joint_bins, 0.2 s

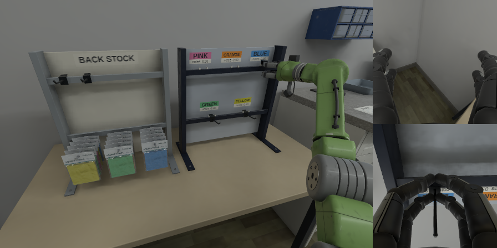R joints 27 73 31 25 66 -66 -108, 844 -404 373, 97 21 -10, -21 98 0, 0, tips 18 -6 146, 18 7 146, -18 8 147, -18 -9 147. L joints 58 23 74 93 122 145 -135, 325 586 371, 52 83 -20, 85 -48 21, 126, tips 18 74 147, 18 -74 147, -18 -74 147, -18 74 147. Torso joints 369. Base. Head -5 27. Camera 124 -8 506, 89 -8 -46, -9 -100 0

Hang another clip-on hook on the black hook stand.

128 119 132 133 128 128 128 0 128 128 128 128 128 128 128 128 128 128 128 128 128 128 128 128 128 128 128 255 128 128 128 128 128 128 128 128 128 128 128 128 128 128 128 128 128 128
